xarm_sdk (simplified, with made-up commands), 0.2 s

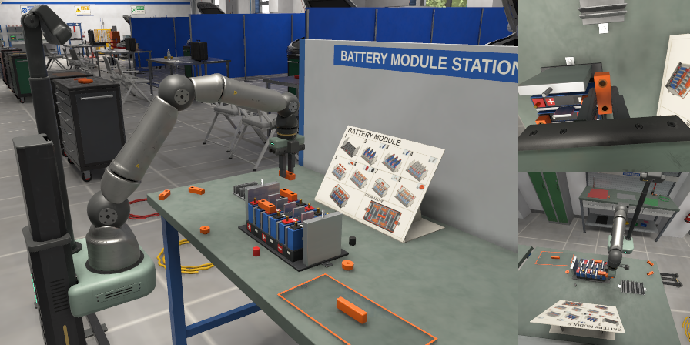R 602 -77 161, 0 0 -100, 100 0 0, 21. Base. Camera -237 -1271 634, 50 81 -31, 85 -53 -2
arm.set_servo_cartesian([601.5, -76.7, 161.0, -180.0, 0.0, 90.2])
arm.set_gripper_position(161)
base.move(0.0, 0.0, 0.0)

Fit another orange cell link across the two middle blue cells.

arm.set_servo_cartesian([588.5, -127.2, 172.0, -179.9, 0.1, 90.1])
arm.set_gripper_position(0)
base.move(0.0, -0.2, 0.0)
